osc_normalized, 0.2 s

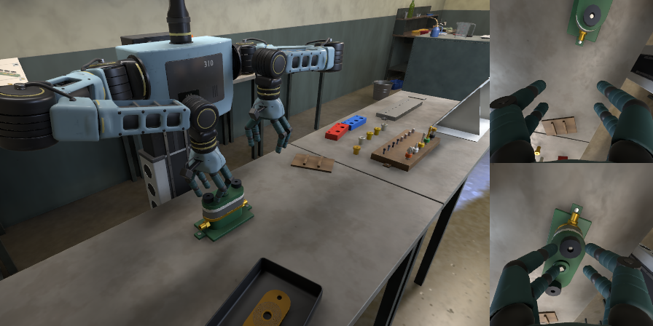R 315 -128 116, -4 10 -99, -95 -33 1, 36, tips 19 -26 131, 19 26 131, -19 25 131, -19 -25 131. L 329 72 190, 0 0 -100, -97 -25 -1, 69, tips 18 43 131, 19 -42 131, -19 -43 131, -19 42 131. Base. Camera 834 -503 554, -63 60 -49, 70 72 -2

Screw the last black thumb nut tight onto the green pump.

[-0.024, -0.019, -0.004, 0.010, -0.003, 0.440, 0.52, 0.000, 0.024, 0.000, 0.000, -0.029, -0.003, 0.000, -0.030, -0.001, 0.000, 0.028, -0.004, 0.000, 0.000, 0.000, 0.000, 0.000, 0.000, -0.23, 0.000, 0.000, 0.000, 0.000, 0.000, 0.000, 0.000, 0.000, 0.000, 0.000, 0.000, 0.000, 0.000, 0.000, 0.000]
